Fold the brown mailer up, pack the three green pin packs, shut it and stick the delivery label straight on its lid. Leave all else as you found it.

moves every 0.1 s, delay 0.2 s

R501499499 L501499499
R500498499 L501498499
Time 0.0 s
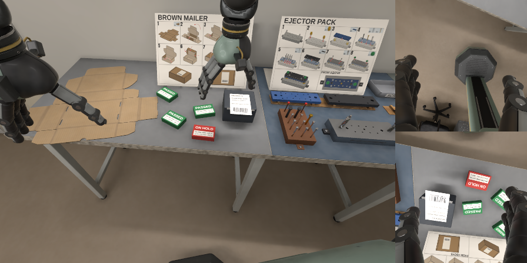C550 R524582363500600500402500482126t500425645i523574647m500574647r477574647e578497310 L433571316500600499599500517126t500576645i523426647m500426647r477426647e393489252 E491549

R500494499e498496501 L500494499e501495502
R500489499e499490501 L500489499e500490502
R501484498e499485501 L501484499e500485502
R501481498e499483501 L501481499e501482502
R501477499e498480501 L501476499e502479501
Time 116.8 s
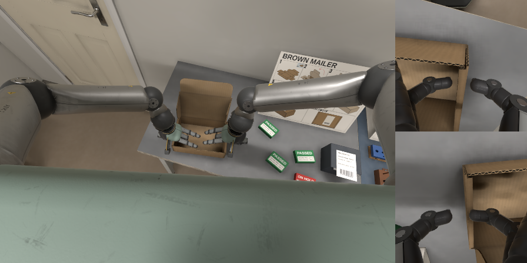C566 R538688323500600507401499515025t500478629i523603629m500521630r477602629e601578311 L477692328505600507401504514025t500522629i523403634m500480631r477397629e408589311 E503566

R525475487501500499500m500502501 L467469500502500502500
R533471482502500499500m500488494 L454472499502500501500i500497498
R537472479503500499500m500485492e539478479 L450475499502500500500i500498498
R529480484e529483482 L463482499
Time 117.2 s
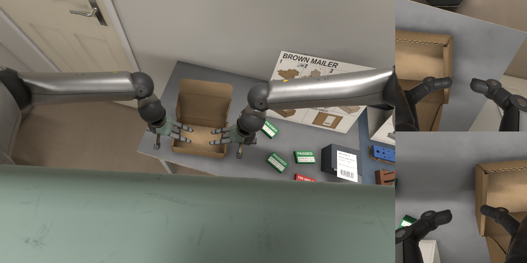C566 R547678318501600509401499515036t500478629i523603629m500532637r477602629e612571305 L464678328502600509401500514025t500522629i523399630m500480631r477397629e396580307 E503566

R513492493m500494496e511492493 L484492500
R503500500500500500500 L498499501500500501500i500499499
hold
hold
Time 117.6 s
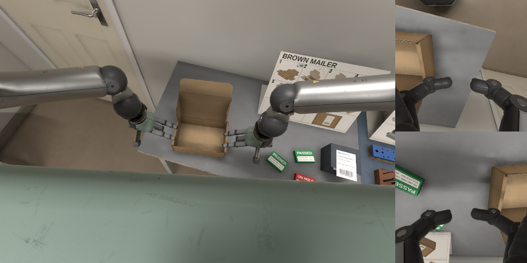C566 R555673315501599511401499514025t500478629i523603629m500521631r477602629e620567301 L454673329502599510401500514025t500522629i523398630m500480631r477397629e388575303 E503566

Rt500498503i500498501m500502503r500499501
Rt500487511i500491507m500515512r500492507
Rt500467518i500482513m500535518r500481513
Rt500454514i500477514m500545513r500475515
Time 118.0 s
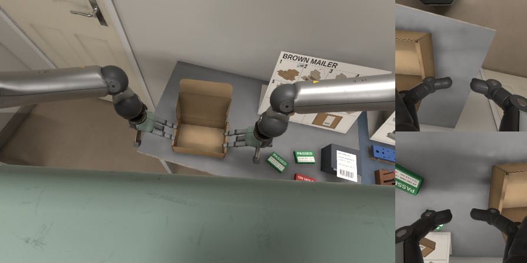C566 R555673315501599511401499514030t500476633i523600632m500524634r477601631e620567301 L454673328501599510401500514025t500522629i523398629m500480631r477397629e388575302 E503566

Rt500460507i500479512m500539505r500479512
Rt500473499i500486506r500487506
Rt500486497m500510498
hold
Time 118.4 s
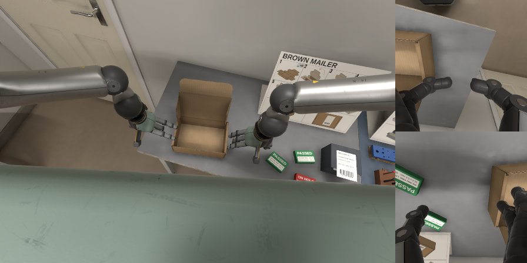C566 R555673315501599511401499514122t500431647i523576646m500571648r477577646e620567301 L454673329501599510401500514025t500522629i523398629m500480631r477397629e388575302 E503566

hold
Lt500502503i500502501m500497502r500502501
Lt500514512i500509507m500485512r500509507
Lt500534518i500518513m500465517r500517512
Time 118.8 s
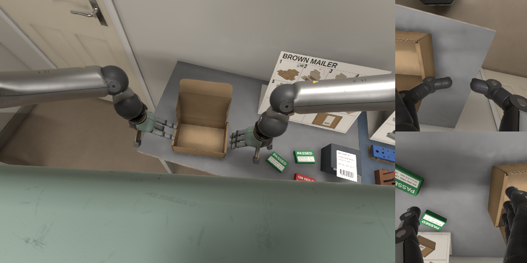C566 R555673315501599511401499514126t500425645i523574646m500574647r477574647e620567301 L454673329501599510401500514025t500522629i523398630m500480631r477398630e388575302 E503566

Lt500545514i500523514m500455513r500524514
Lt500538507i500521512m500461505r500521512
Lt500524500
Lt500514497m500490498
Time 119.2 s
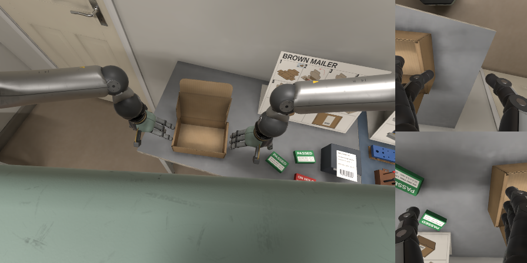C566 R555673315501599511401499514126t500424645i523574646m500574646r477574647e620567301 L454673329501599510401500514108t500562648i523420644m500436648r477420644e388575302 E503566

Lm500497499
Rt500501500i500499500m500499500 Lt500503498
R506500497500496500500t500504500i500496500m500496500r500496500 L491490493500499500500t500498499i500504500m500503500r500504500
R516502494500488500500t500508500i500492500m500493500r500493500 L478474482500496500500t500494500i500508500m500507500r500508500
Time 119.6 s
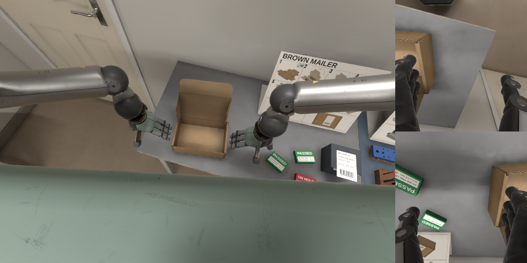C566 R555673315501599511401499514126t500424645i523573646m500573647r477574647e620567301 L454673329501599510401500514126t500574645i523426647m500426647r477426647e388575302 E503566

R522503492500484500500t500510500i500490500m500490500r500490500 L470463475501494500500t500491500i500510500m500510500r500510500
R524504491500483500500t500511500i500489500m500489500r500490500 L468462472500494500500t500489500i500510500m500511500r500510500
R525504492500482500500t500509500i500489500m500489500r500490500 L476471479500496500500t500491500i500510500m500511500r500510500
R524504493500482500500t500508500i500489500m500489500r500489500 L490488491t500493500i500510500m500511500r500510500
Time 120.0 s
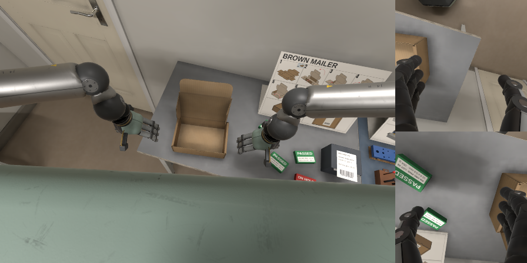C566 R564675312499599510400500493110t500434645i523562647m500563647r477563647e628565293 L443660319501599511400500507111t500565645i523436647m500437647r477436647e376567292 E503566

R524504494500483500500t500506500i500489500m500489500r500489500 Lt500494500i500510500m500511500r500510500
R525505494500483500500t500506500i500490500m500490500r500489500 Lt500494500i500510500m500511500r500510500
R525504493501482500500t500507500i500495500m500495500r500496500 Lt500493499i500510499m500511499r500510499
R524503492501482500500t500508500i500496500m500496500r500496500 Lt500493499i500511499m500511499r500510499
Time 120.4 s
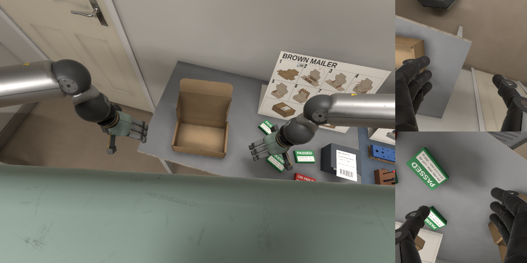C566 R574677310496599510406500467090t500442646i523550647m500550647r477551647e636563282 L440657317501599511400500506091t500558646i523448647m500450647r477448647e374565289 E503566

R523503491500483500500i500499500m500500499r500501500e512493480 Lt500492500i500511500m500511500r500511500
R523504492500483500500t500503500i500495500m500495500r500496500e511494480 Lt500491500i500511500m500512500r500511500e501497503
R523504493500482500500t500499499i500499500m500499500r500499499e510499477 Lt500490500i500511500m500512500r500512500
R524504493500482500500t500501499r500498499e509501476 Lt500490500i500511500m500505500r500512500
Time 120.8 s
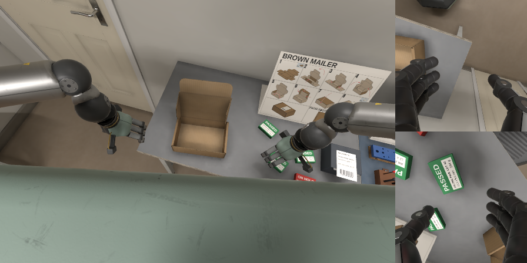C566 R584679307494599509418500443080t500449646i523546647m500547646r477548647e642561272 L440656318501599511400500506070t500550645i523461647m500463646r477460647e374564290 E503566

R518503495500487500500t500503500i500499500m500499500r500499500e506499485 Lt500490500i500505500m500505500r500505500
R508501497t500512500i500495500m500495500r500495500e502499495 Lt500490500i500505500m500503500r500505500
Rt500502500i500501500m500501500r500500501e501498500 Lt500489500
Rt500501500r500501500 Lt500499500i500501500m500501500r500501500
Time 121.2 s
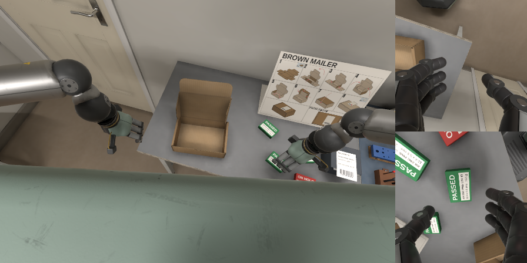C566 R592680305492599507430500429075t500451645i523544647m500545647r477545647e645560265 L440657318501599511400500506052t500539645i523469647m500470646r477470647e373564290 E503566

Rm500503500r500502500 Lt500493498i500505499m500505499r500505499
Lt500498499i500501500m500501500r500501500
Lm500499500
Lt500492499i500503500m500503500r500503500
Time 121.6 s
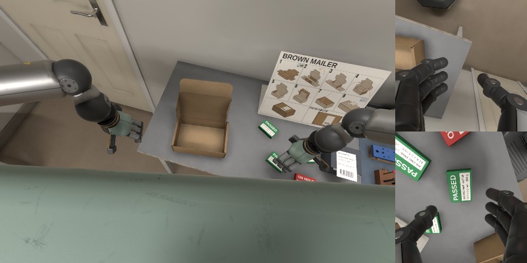C566 R592680305492599507430500429075t500453645i523546647m500546647r477546647e645560265 L440657318501599511400500506042t500533644i523473646m500473646r477473646e374564290 E503566

R499500498 Lt500499500i500499500m500499500r500499500
Lt500499500i500501500m500500501r500499500
Lt500500501i500498500
Lt500500501
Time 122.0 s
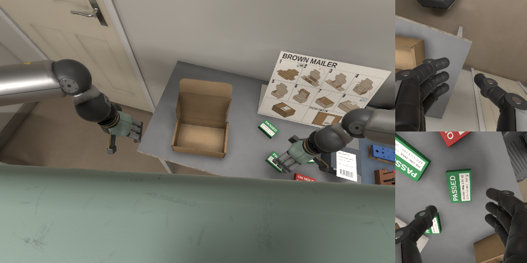C566 R592680305492599507430500429075t500453645i523546647m500546647r477546647e645560265 L440657318501599511400500506040t500530644i523473646m500473647r477473646e374564290 E503566

hold
R500503500
R500518500
R500532501
R501535501
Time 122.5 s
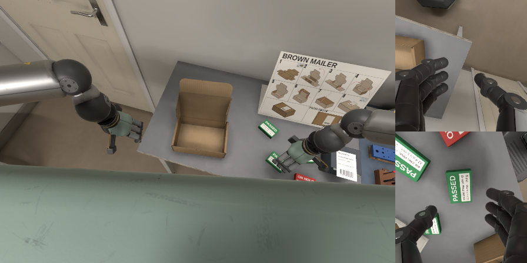C566 R592684305492599507430500429075t500453645i523546647m500546647r477546647e644562267 L440657318501599511400500506040t500530645i523472646m500472647r477472646e374564290 E503566

R501532500
R500527499
R500522499501499500500
R500512499
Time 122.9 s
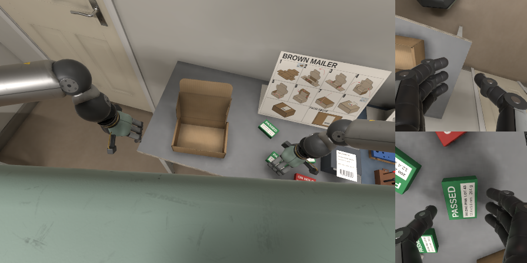C566 R592698305492599507430499429075t500453645i523546647m500546647r477546647e640569272 L440657317501599511400500506040t500530645i523472646m500472647r477472646e374564290 E503566

hold
hold
hold
hold
R499499500
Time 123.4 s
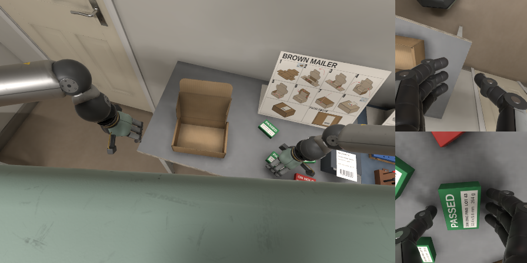C566 R592702306492599508430500428075t500453645i523546647m500546647r477546647e639571273 L440657317501599511400500506040t500530645i523472646m500472647r477472646e374564290 E503566

hold
R500499500
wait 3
Rt500503500i500496500m500496500r500496500
Rt500505500i500495500m500495500r500495500
Rm500495500r500495500
Rt500504500i500495500m500495500r500495500
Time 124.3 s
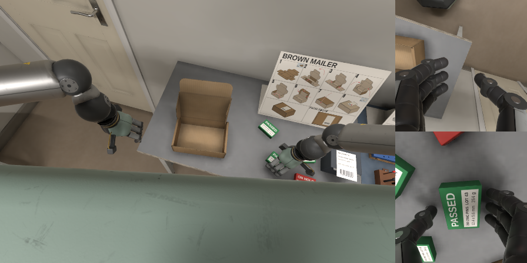C566 R592701306492599508430500428073t500453645i523544647m500545647r477544647e639571273 L440657317501599511400500506040t500530645i523472646m500472647r477472646e374564290 E503566

Rt500504500i500495500m500495500r500495500
Rt500504500i500495500m500495500r500495500
Rt500505500i500495500m500495500r500495500
Rt500505500i500495500m500495500r500495500
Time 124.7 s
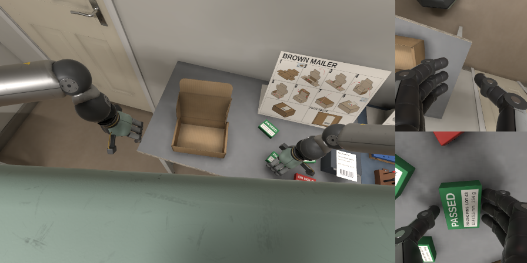C566 R592701306492599508430500428063t500458645i523539647m500539647r477539647e639571273 L440657317501599511400500506040t500530645i523472646m500472647r477472646e374564290 E503566

Rt500505500i500495500m500495500r500495500
Rt500505500i500501500m500501500r500500499
R500499500t500505500i500501500m500501500r500501500
Rt500504499i500497499m500497499r500497499
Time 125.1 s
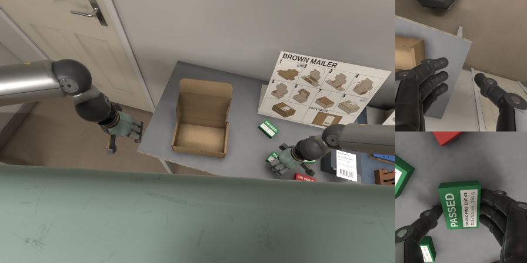C566 R592701306492599507430500428054t500463645i523535647m500535647r477535647e639571273 L440657318501599511400500506040t500530645i523472646m500472647r477472646e374564290 E503566

Rt500509498i500493499m500493499r500492499
Rt500515496i500490498m500489498r500488498
Rt500516496
Rt500517496i500490499m500490499
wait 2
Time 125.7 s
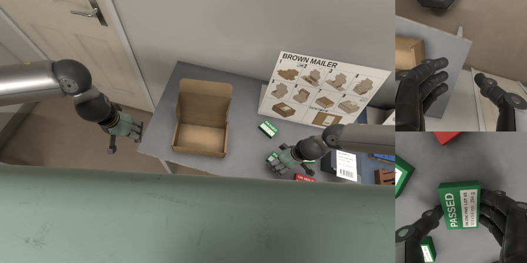C566 R592701306492599508430500428051t500465645i523534647m500534646r477534646e639571273 L440657317501599511400500506040t500530645i523472646m500472647r477472646e374564290 E503566

R499481499r500490499
R499462499e509479491
R499448499500501500500
R496444499500502500500
R484451502500506500500
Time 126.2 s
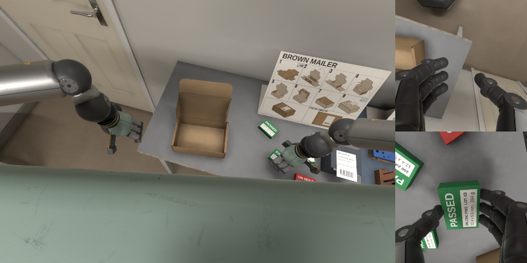C566 R592688306492599508430500429051t500465645i523534647m500534647r477534647e643564268 L440657317501599511400500506040t500530645i523472646m500472647r477472646e373564290 E503566

R469466504499510500500
R453482508499516500500
R440493512500520500500e469511558
R436498512500521500500e459513564
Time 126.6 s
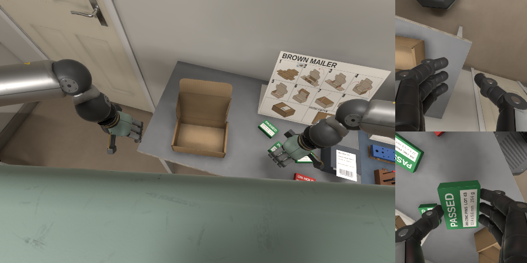C566 R579672308493599509420500440051t500465645i523534647m500534647r477534647e641561274 L440657318501599511400500506040t500530645i523472646m500472647r477472646e373564290 E503566

R436498511500521500500e450515561 L499499499
R437499510500520500500e445516555
R437499510500518500500e440515549 L500499498500499500500
R437500511500516500500e437515542
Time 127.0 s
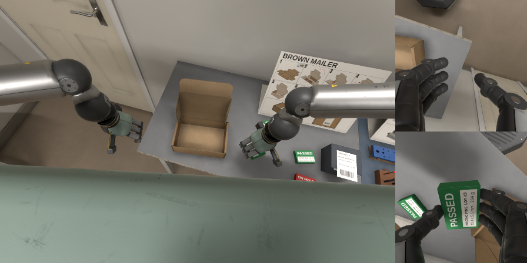C566 R552672313496599510405500468051t500465645i523534647m500534647r477534647e621567299 L440657317501599511400500506040t500530645i523472646m500472647r477472646e374564289 E503566

R437501513500515500500e436514534 L500499499500500500500
R438501513500515500500e436512527 L500499499
R437500513501515501500e433503523
R438500513501515501500e431498518
